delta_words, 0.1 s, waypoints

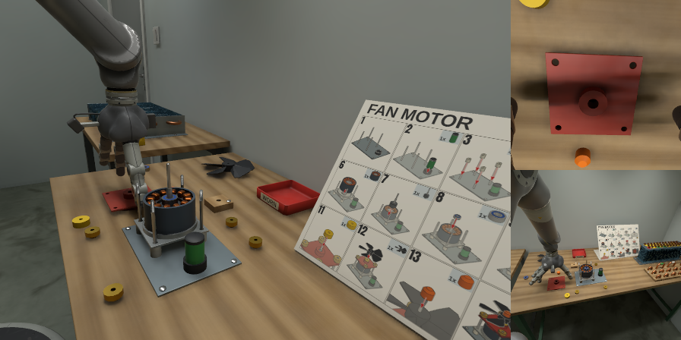R -275 261 623, -2 100 3, -58 -3 81, 152, tips 0 -92 176, 30 125 157, 0 90 178, -30 124 157. Camera 1111, 2 33 94, 100 -5 0

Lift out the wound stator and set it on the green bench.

R right 6 up 33 near 7 cw 1 close 11t500511500i500500500m500487500r500499500
